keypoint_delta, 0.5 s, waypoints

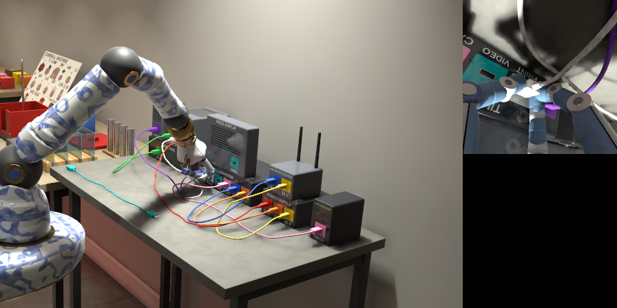R -53 613 1848, 31 83 46, -78 -6 63, 8, tips 0 -25 144, -1 3 145, -8 1 148. Base. Camera 653, 2 28 96, 100 -6 0

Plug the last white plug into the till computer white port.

R507501507535503470468498527t500537477i462475449m548476441 B500500500
